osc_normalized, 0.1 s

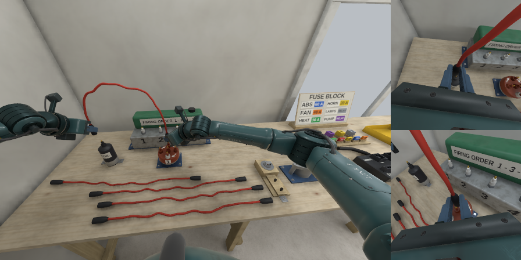R 576 46 146, 57 58 -59, 72 -69 2, 17. L 594 346 204, 75 -9 -66, -16 -99 -5, 17. Base. Camera 117 -12 502, 81 -11 -58, -13 -99 0

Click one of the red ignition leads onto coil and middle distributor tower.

[0.018, 0.021, -0.005, 0.008, -0.009, -0.005, 1.00, 0.021, -0.010, -0.005, -0.008, -0.011, -0.005, 1.00, 0.000, 0.000, 0.000]
